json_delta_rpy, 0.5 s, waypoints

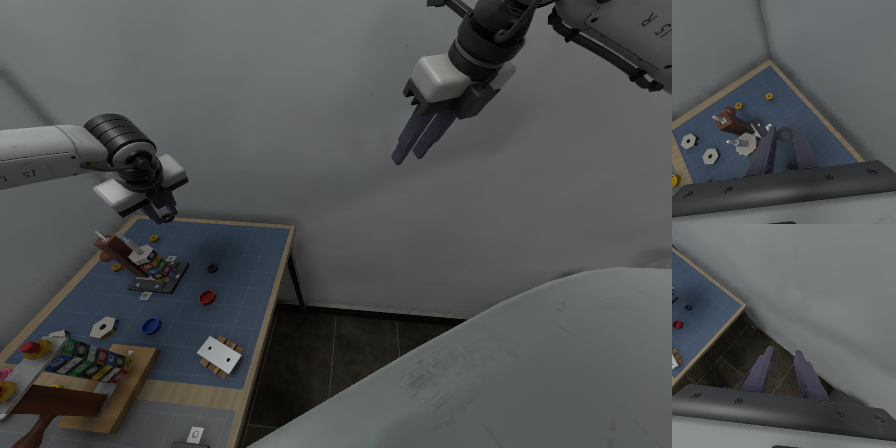R 428 -320 1135, 37 0 -93, 0 -100 0, 39. L 660 181 974, 44 25 -86, 49 -87 1, 26. Base. Head -25 48. Camera 141 -34 1359, 61 -28 -74, -42 -91 0

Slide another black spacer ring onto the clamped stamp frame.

{"right": {"position": {"x": -0.1, "y": 0.2, "z": 0.1}, "rotation": {"roll": -0.1, "pitch": 0.0, "yaw": 0.0}}, "left": {"position": {"x": -46.3, "y": 71.4, "z": 46.7}, "rotation": {"roll": 0.1, "pitch": 0.5, "yaw": 0.2}, "grip": 0.00}, "head": {"pan": 0.1, "tilt": 0.0}}
